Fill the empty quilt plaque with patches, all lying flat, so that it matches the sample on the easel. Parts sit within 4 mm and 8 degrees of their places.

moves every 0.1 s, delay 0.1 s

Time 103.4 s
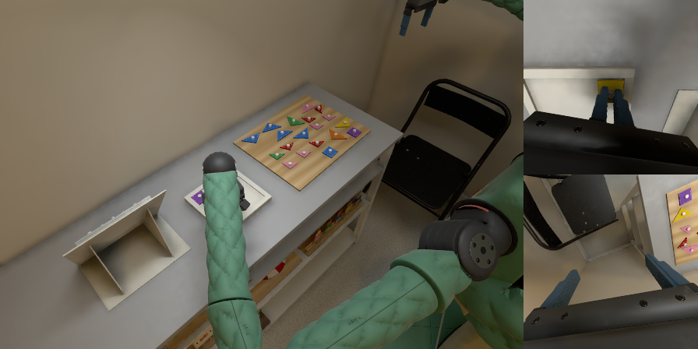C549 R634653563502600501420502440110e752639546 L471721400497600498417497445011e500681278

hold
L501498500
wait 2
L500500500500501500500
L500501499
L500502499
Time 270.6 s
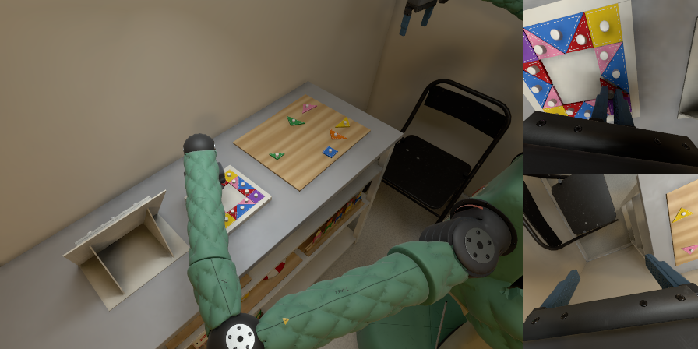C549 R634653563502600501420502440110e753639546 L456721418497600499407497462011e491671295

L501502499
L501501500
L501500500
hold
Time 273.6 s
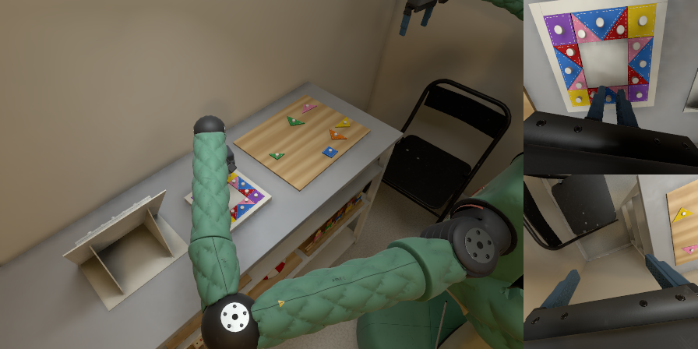C549 R634653563502600501420502440110e753639546 L464713428498600498413497451019e488667303

L530498540500488500505
L532498543500488500500
L533498543501487500497e491482545
L532497543501487500500e493481546
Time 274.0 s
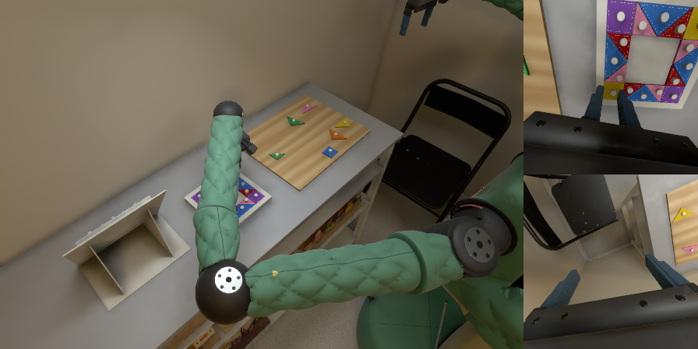C549 R634653563502600500420502440110e753639546 L476713445498600497422496437024e484661317

L532497543500487500500e494483549
L532498542500488500500e495486550
L533498543500487500500e497486551
L532498542501487500500e499487551
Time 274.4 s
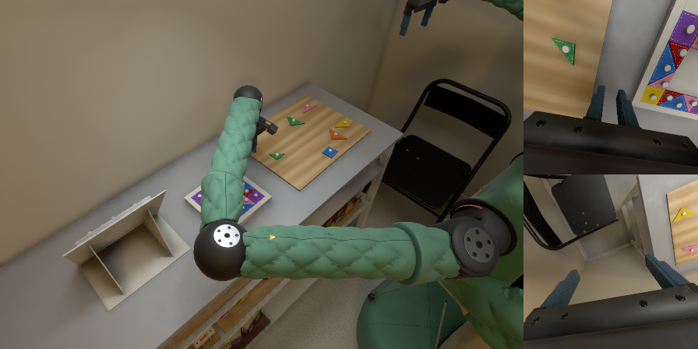C549 R634653563502600500420502440110e753640546 L489713463498600496435496424021e482653335

L532499543501488500500e500489553
L531498543501488500505e502489553
L532499543500487500500e504490555
L531499542500487500500e506492554
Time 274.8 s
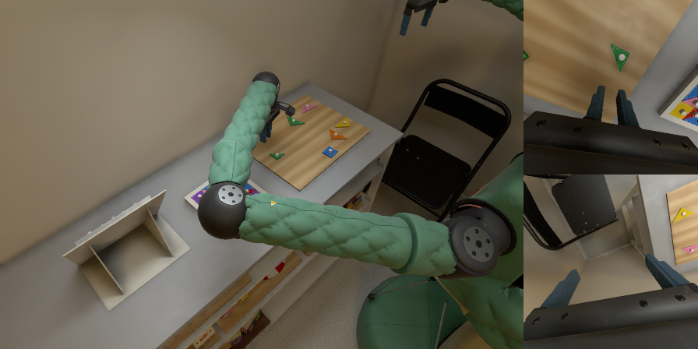C549 R634653563502600500420502440110e753640546 L501713481499600497450496413021e482648354

L532498542501488500500e508492554
L531498541501488500500e509493552
L530498540501488500500e511494552
L527498537501489500500e512495548
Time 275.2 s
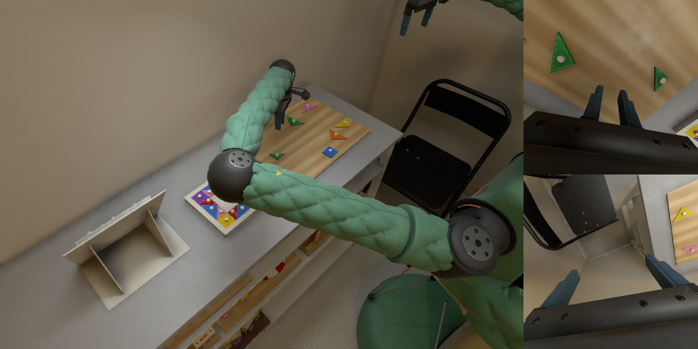C549 R634653564501600500420501440110e753640546 L514713499499600496467496406026e485643374

L524499532500490500503e512498543
L520498526500492500500e510500536
L518499523501493500500e509501532
L513504516501495500496e507503525
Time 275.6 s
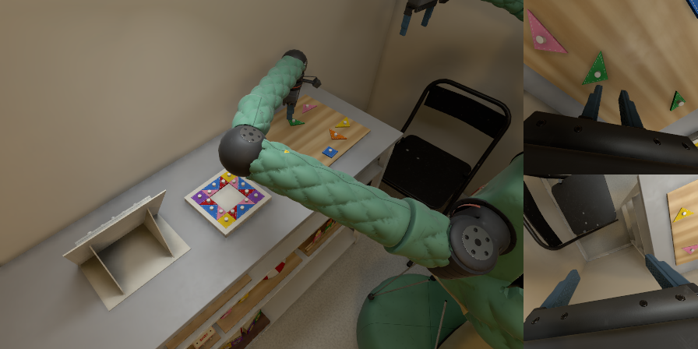C549 R634653564501600500420501440110e753640546 L524713512500600496480496402029e490640390

L510510512501496500500
L505514507
L503515504500499500500
L501513500
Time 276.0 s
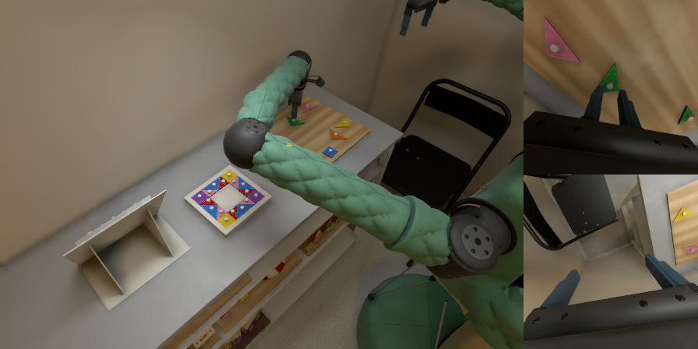C549 R634654564501600500420501440110e753639546 L527718517500600497485497401025e492641397

L500510499
L499508498
L500509499
L500508499
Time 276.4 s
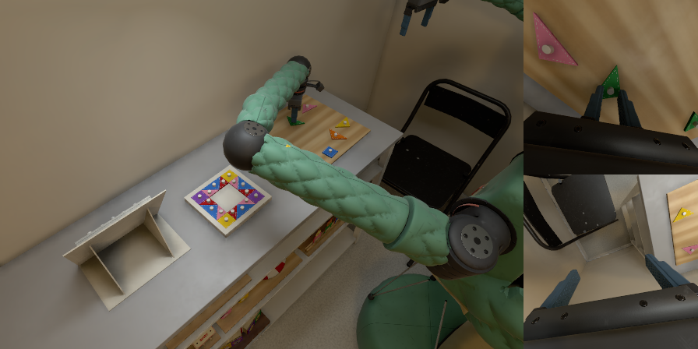C549 R634653564501600500420501440110e753639546 L527722517500600496485496401025e491644398

L500505499
hold
hold
L500499498500500500496
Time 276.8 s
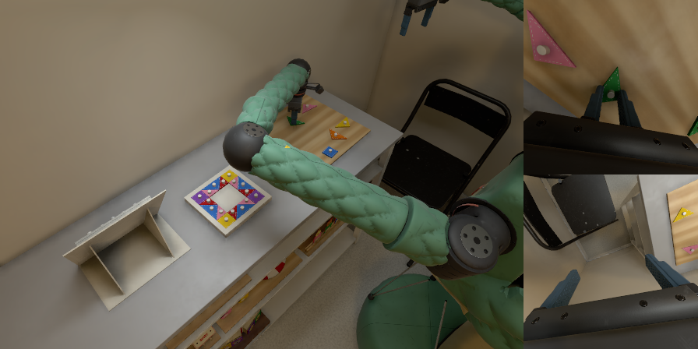C549 R634654564501600500420501440110e753639546 L528725518500600496485496401025e491645398

hold
L500499499501500500496
hold
L500499499500500500496
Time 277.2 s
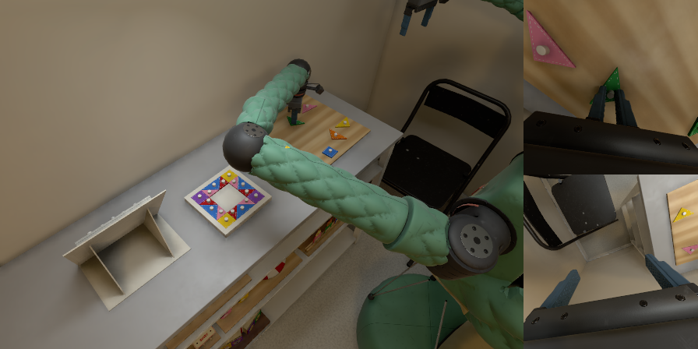C549 R634654564501600500420501440110e753639546 L528725518500600497485497401017e491645398

Le502501507
L500499499500500500497
hold
L500499498500500500497
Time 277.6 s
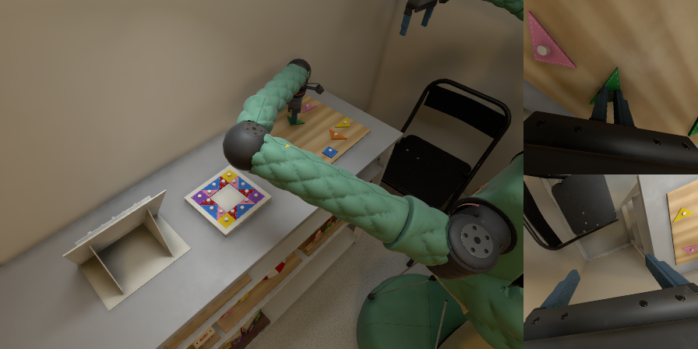C549 R634654564501600500420501440110e753639546 L528725518500600497485497401011e491644398

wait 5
L499499498
L498499498
hold
hold
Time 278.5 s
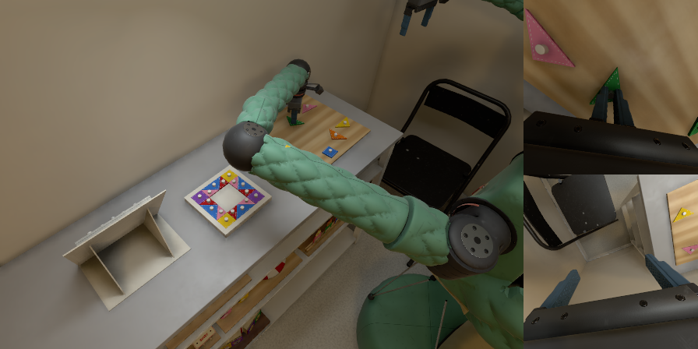C549 R634653564501600500420501440110e753639546 L527725517500600496485496401011e491645398

hold
L500493498
L500487498
L499478498
L499475497500501499500
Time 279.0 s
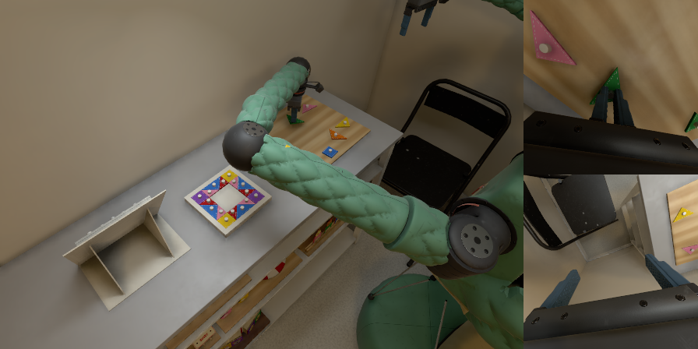C549 R634654564501600500420501440110e753639546 L527722517500600496485496401011e491644398

L497476494500503499500e502494498
L495481491500504500500
L494489487500506500500
L493494484500507500500
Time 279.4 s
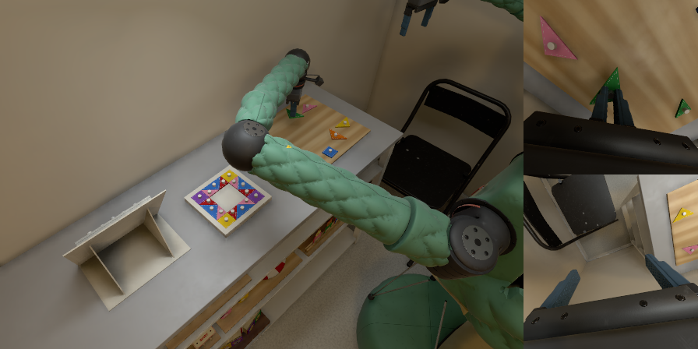C549 R634654564501600500420501440110e753640546 L526714515500600496481497402011e491640394

L490499479500509500500
L488499477500511500500
L486499473500513500500
L485499470500515500500e491507475
